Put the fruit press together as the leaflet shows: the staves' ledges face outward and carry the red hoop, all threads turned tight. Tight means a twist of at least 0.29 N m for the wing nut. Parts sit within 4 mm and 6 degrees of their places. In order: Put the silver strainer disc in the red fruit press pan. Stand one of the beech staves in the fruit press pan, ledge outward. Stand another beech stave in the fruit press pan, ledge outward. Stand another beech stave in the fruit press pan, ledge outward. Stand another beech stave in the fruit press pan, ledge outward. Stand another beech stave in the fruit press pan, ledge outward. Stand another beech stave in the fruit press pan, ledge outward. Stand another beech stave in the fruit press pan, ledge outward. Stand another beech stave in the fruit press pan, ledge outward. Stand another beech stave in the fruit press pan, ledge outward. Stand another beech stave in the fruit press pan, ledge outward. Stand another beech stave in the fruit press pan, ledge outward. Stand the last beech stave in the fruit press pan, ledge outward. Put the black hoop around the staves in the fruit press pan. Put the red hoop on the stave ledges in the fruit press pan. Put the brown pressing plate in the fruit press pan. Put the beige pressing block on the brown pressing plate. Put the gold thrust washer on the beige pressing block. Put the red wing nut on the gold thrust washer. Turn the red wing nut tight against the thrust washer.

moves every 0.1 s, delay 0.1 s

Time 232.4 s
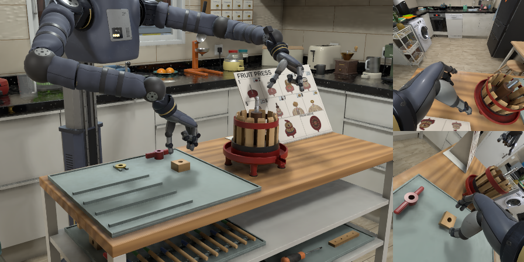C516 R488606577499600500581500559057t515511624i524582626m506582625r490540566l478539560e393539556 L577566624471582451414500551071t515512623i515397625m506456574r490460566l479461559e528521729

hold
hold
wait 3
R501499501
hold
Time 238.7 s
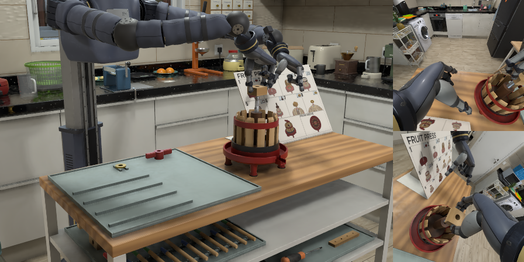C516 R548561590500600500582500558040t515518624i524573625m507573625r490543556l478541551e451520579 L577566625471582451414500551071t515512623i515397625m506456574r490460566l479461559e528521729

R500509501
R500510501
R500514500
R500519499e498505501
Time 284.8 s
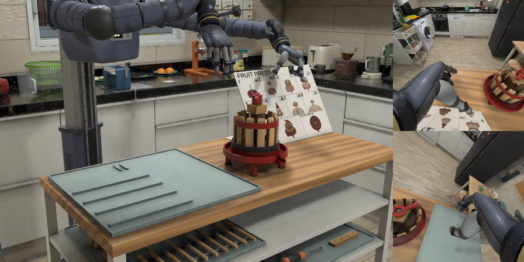C516 R518546569500600500536500407050t515514624i523579625m506579625r490541566l479539559e434511562 L582561644471582451414500551071t515512623i515397625m506456574r490460566l479461559e527520744

done
